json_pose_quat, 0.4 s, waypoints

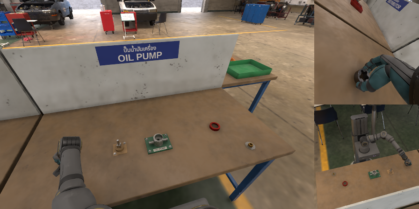R 447 453 821, 0 0 -100, 61 79 0, 34, tips 13 14 104, 20 61 105, 5 61 105. Base. Camera 23 138 1435, 76 -20 -62, -25 -97 0
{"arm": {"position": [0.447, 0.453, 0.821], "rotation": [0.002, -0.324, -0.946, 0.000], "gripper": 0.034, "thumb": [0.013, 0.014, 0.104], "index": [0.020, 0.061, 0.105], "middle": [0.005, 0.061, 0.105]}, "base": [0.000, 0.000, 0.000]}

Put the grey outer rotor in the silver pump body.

{"arm": {"position": [0.448, 0.434, 0.881], "rotation": [0.000, -0.290, -0.957, 0.000], "gripper": 0.019, "thumb": [0.014, 0.027, 0.102], "index": [0.019, 0.052, 0.103], "middle": [0.005, 0.055, 0.103]}}
